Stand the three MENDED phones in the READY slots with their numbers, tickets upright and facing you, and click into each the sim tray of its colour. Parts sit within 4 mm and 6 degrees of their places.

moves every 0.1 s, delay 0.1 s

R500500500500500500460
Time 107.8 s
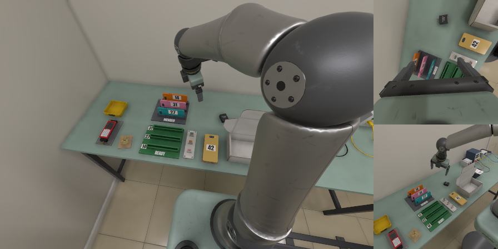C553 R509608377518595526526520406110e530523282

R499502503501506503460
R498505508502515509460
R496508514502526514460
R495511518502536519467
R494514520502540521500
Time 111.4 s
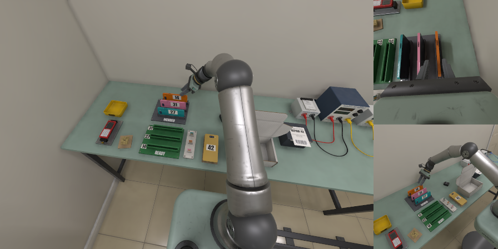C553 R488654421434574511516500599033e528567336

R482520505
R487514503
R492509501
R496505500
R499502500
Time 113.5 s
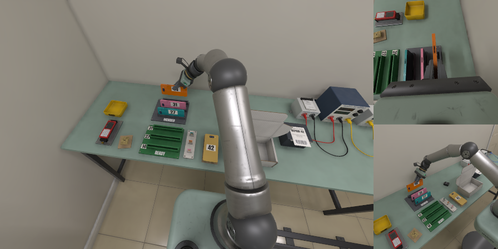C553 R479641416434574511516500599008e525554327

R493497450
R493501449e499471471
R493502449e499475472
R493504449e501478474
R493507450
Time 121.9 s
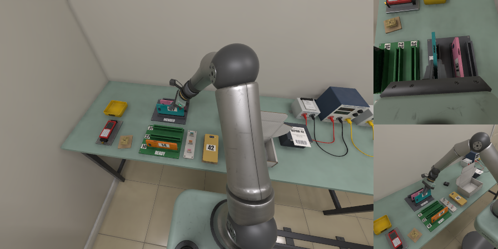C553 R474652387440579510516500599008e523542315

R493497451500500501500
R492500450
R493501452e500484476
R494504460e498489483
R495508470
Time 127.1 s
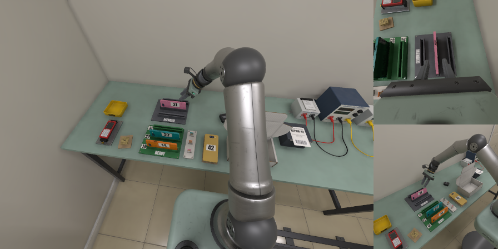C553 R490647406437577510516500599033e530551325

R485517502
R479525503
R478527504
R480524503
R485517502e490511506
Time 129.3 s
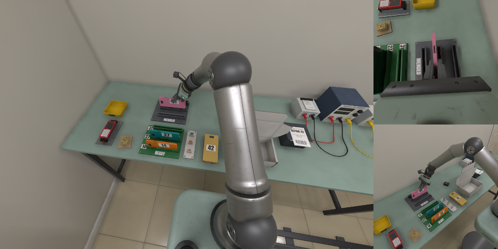C553 R477651401437577510516500599008e524551324

R492497451500500501500
R493500449
R493500452
R494504460
R496508470
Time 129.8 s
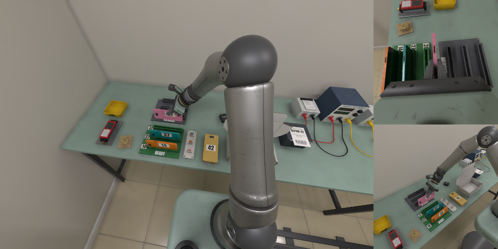C553 R472651375436576511516500599008e526539311

R498508481
R499506489
R499504495
hold
hold
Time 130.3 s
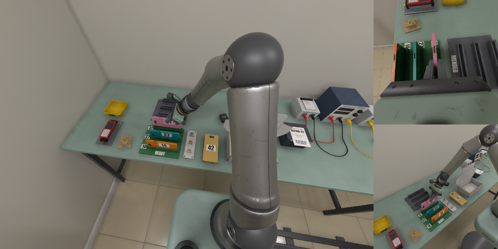C553 R471654369436576510516500599008e526538310

hold
R500503500
R500507501
R500510501e496505505
R500510500
R500511499
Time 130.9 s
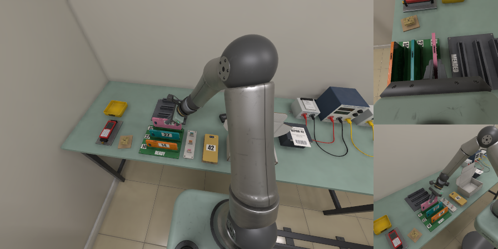C553 R471658369436577510516500599008e525540313

R501511500
R500508500
R500505500
hold
R500500500
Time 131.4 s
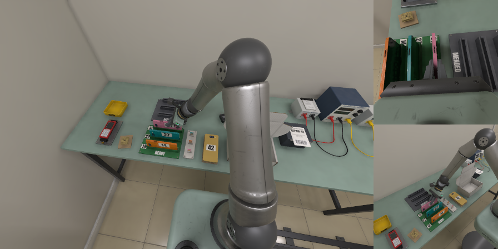C553 R471662369436576510516500599008e525542316

R500500500
hold
R500500500500500500525
hold
hold
hold
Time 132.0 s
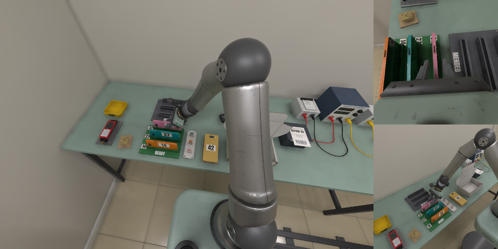C553 R471662369436577510516500599033e525542316

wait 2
R503493500
R505485499
R507478499
R511475498500500500489
R523481494500500498500
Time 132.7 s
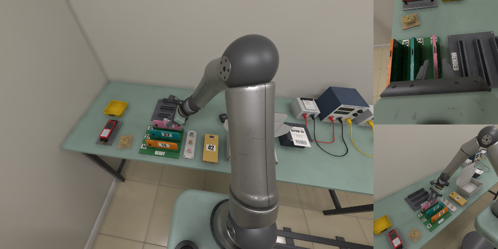C553 R474655369436576510516500599033e527537309

R536490490499500496500
R542499487499499494500
R543507485499499493500
R540513487499500495500
R536517490
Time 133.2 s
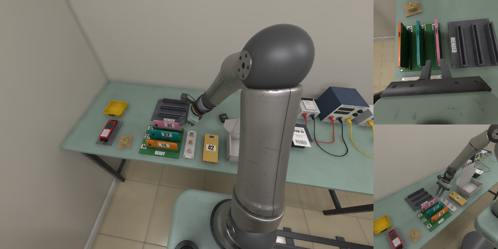C553 R494653362444582509516500599022e533532303

R528517493
R521515495
R514511497
R508507498
R503503499
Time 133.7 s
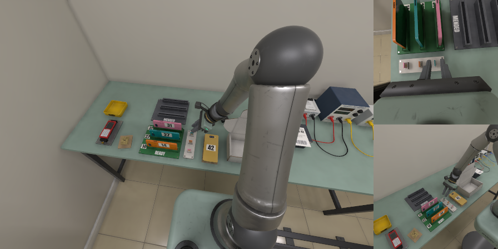C553 R507661359444583509516500599022e537535307

hold
hold
hold
R496506499
R494512498
R495515498
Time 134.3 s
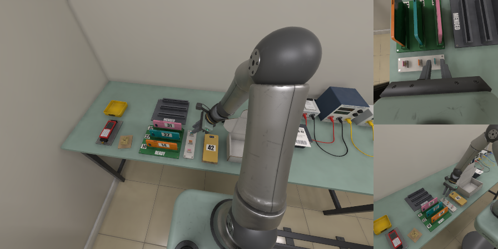C553 R506663358444583509516500599022e537536309

R497514499
R499510500
R500506500
hold
hold
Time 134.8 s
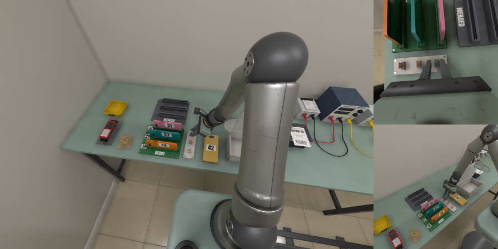C553 R505669358444583509516500599022e538539313

R501500500500501499478
hold
R500500500500500500500
hold
hold
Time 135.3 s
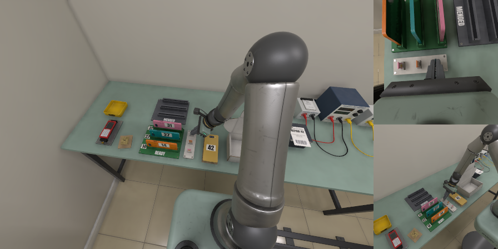C553 R505669358445583509516500599002e537539313

hold
R500492500
R499483499
R495474497
R489469494
R480467488
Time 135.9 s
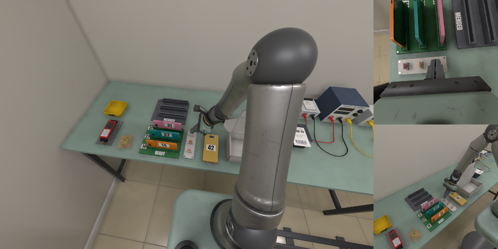C553 R504660357445583510517500599002e535532303

R472470485
R464478488
R458487492
R457496497
R460501499
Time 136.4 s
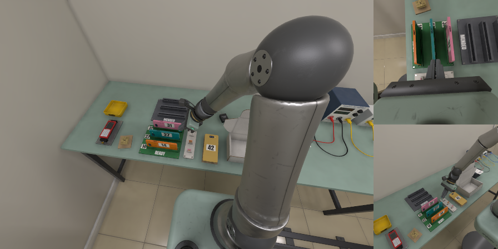C553 R485648351445583509516500599002e529527293

R467502500
R474501500
R483501500
R489501501
hold
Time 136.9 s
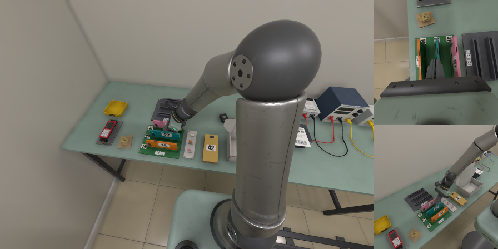C553 R470649352445583509516500599002e524529295

R499500500
hold
hold
R494500503
R487501505
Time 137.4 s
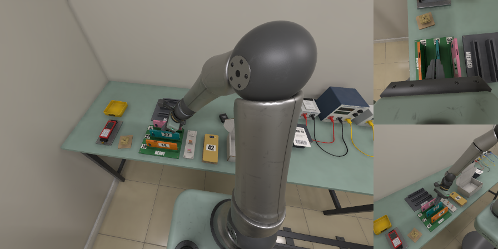C553 R468649352445583509516500599002e524529295

R484502506
R486502506
R491503505
R495504502
R498504500
